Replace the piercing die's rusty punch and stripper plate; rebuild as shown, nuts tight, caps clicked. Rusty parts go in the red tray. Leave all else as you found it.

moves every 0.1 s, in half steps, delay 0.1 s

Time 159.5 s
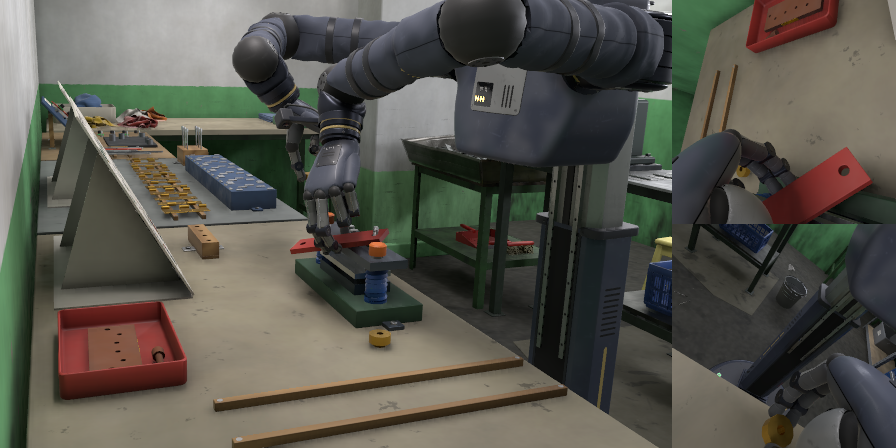C514 R495553562500600505594498534019t514529624i524563626m506563625r490543556l478542551e475494623 L507567505527596509540480589034t514476625i524428626m506427626r490460566l478461559e544493457

L502496499497500509500t504464485i498519494m500518493
L502494499497500509500i498518495r500500497
L500494500497500509500t503472490i498515496m499514495r500500497l500500498
L501492502497502509500i498516496l501500498
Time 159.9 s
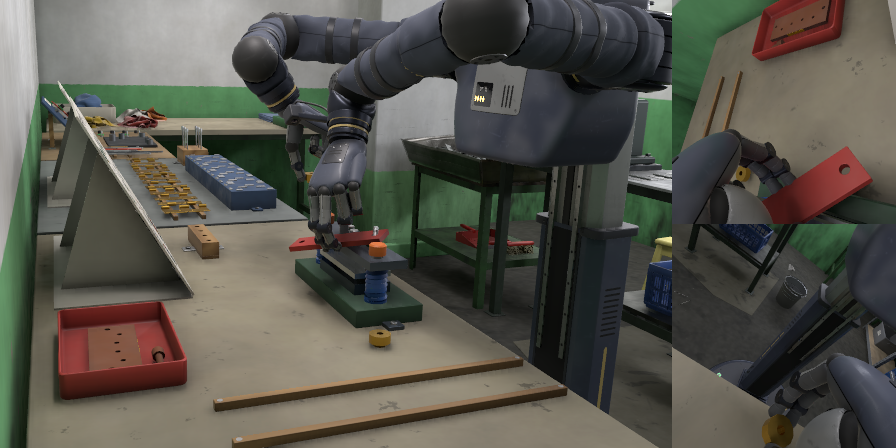C514 R495553562500600505594498534019t514529624i524563626m506563625r490543556l478542551e475494623 L507567504520598507542485590030t515474625i524429625m507429625r490460563l479461557e545492456

L501492502497502509500t503468488i498517495m499516494r500500497l501499498
L501492502498500511500t503465486i498519495m499518493l500499498
L503492501498500511500r500499497l500500498
L503492501497502509500l500500498
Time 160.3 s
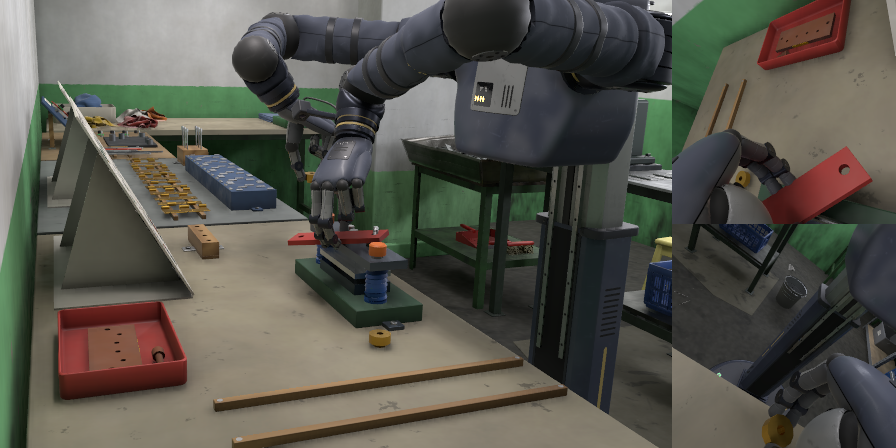C514 R495553562500600505594498534019t514529624i524563626m506563625r490543556l478542551e475494623 L507566505512599505543490590030t515474625i524429625m506429625r490460560l479460554e545491456

L503492501498502508500r500499498l500499498
L501492502498500508500
L501492502497500509500
L503486501497502509500r499499499l500499499
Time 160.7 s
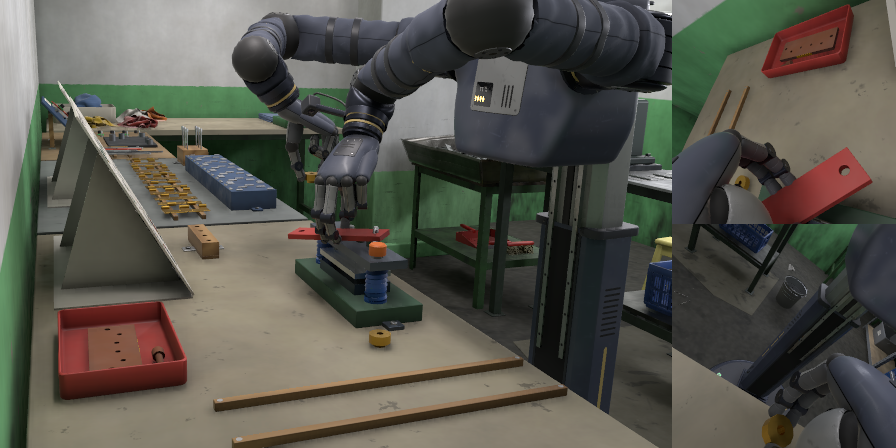C514 R495553562500600505594498534019t514529624i524563626m506563625r490543556l478542551e475494623 L507564505505600503545495589030t514474625i524429626m505429625r490459557l479459552e546491456

L503482501497500507500e501482502
L501476502499500503500
L501470502
L504470502500504500500
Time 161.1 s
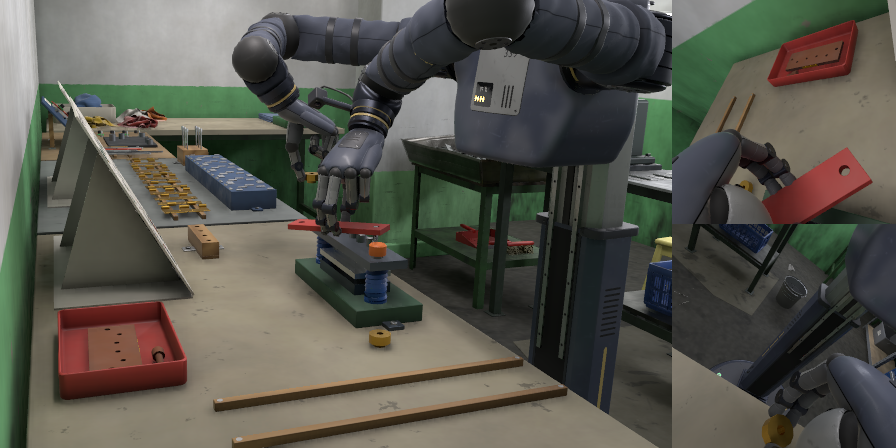C514 R495553562500600506594498534019t514529624i524563626m506563625r490543556l478542551e475494623 L507561505500600501545499589030t514474625i523429626m505429625r490458556l478458551e546488456

L508476504500510500500
L509484506500520500500
L510492508500528500500
L511498509500532500500
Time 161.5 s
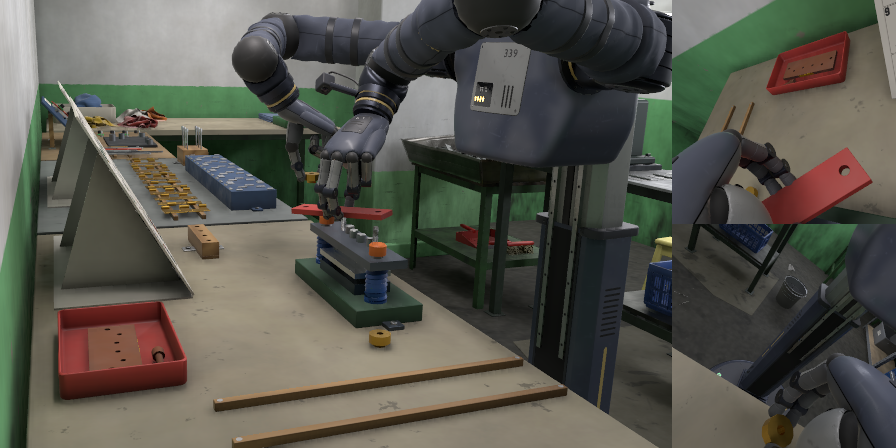C514 R495553562500600505594498534019t514529624i524563626m506563625r490543556l478542551e475494623 L508556506500600501553499585030t514474625i524429626m505429625r490458556l478458551e548485454

L512500511500534500500
L514500513500534500500e515490487
L514498513500532500500e515488487
L514498513500532500500e517492486
